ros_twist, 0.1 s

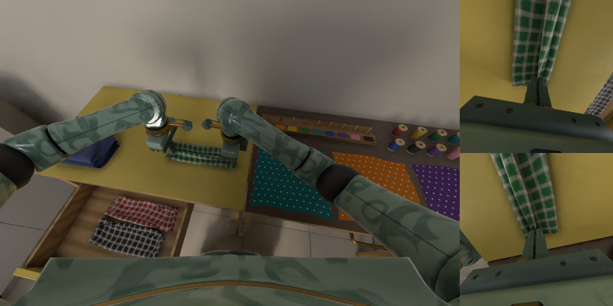R 459 -9 792, 0 0 -100, 98 -21 0, 2. L 491 208 789, 0 0 -100, -98 21 0, 2. Base. Head 0 58. Camera 156 0 1307, 53 0 -85, 0 -100 0

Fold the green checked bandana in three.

right_twist: {linear: {x: 0.008, y: -0.002, z: -0.018}, angular: {x: 0.00, y: 0.00, z: 0.00}}
right_gripper: {position: 0.005}
left_twist: {linear: {x: 0.003, y: 0.000, z: -0.008}, angular: {x: 0.00, y: 0.00, z: 0.00}}
left_gripper: {position: 0.001}
cmd_vel: {linear: {x: 0.000, y: 0.000}, angular: {z: 0.00}}
head: {pan: 0.00, tilt: 0.00}
